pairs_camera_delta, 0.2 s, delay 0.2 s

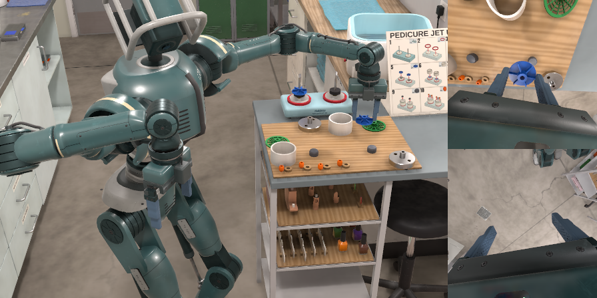R -108 119 1230, 4 85 53, 46 -48 74, 110. L 438 -102 1840, 4 85 53, 99 3 -12, 51. Base. Camera 1040, -4 -85 -53

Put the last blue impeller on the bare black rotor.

R: position x=+0 y=+0 z=+0 | L: position x=-14 y=-69 z=+67 rotation rx=-0.1 ry=-2.7 rz=-1.6 grip=-5 | base forward=+0 left=+0 turn_left=+0.0
